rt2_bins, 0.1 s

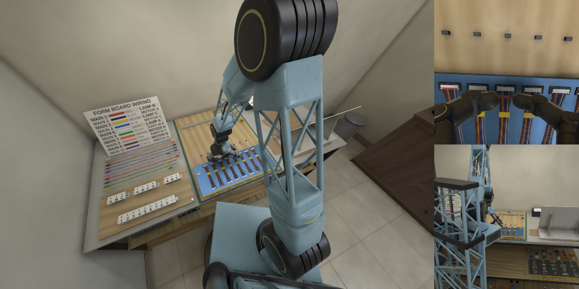R 473 248 47, 1 -1 -100, 48 -88 1, 18, tips 0 -23 158, 30 115 165, 0 19 160, -30 119 162. Base. Head 7 54. Camera 13 212 828, 59 7 -81, 12 -99 0

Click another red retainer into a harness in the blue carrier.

0 128 128 125 128 128 128 229 128 128 128 128 128 128 128 128 128 128 128 128 128 128 128 128 128
